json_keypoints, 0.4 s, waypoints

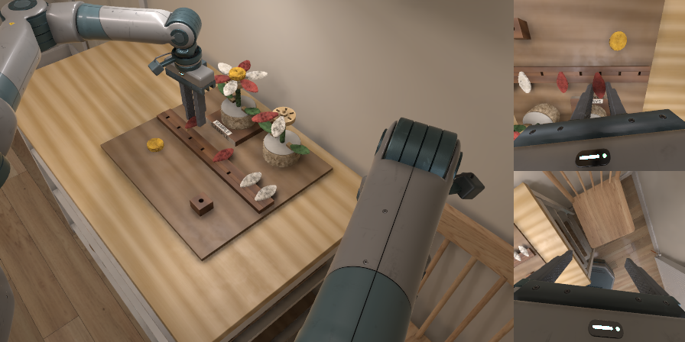R 681 29 277, 0 0 -100, 0 -100 0, 128. L 408 635 87, 1 0 -100, -69 72 -1, 30. Base. Camera 495 -268 862, 6 67 -74, 100 -8 0
{"right": {"points": [681.1, 29.6, 397.3, 680.9, 103.4, 277.1, 680.8, -44.6, 277.5]}, "left": {"points": [407.7, 634.8, 206.9, 391.1, 652.5, 86.7, 425.7, 616.6, 87.0]}, "base": [0.0, 0.0, 0.000]}

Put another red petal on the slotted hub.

{"right": {"points": [681.2, 29.4, 397.8, 681.0, 103.3, 277.7, 681.0, -44.7, 277.8]}, "left": {"points": [413.3, 611.1, 269.9, 393.7, 611.1, 149.9, 433.6, 610.6, 150.0]}, "base": [0.1, -0.1, 0.000]}
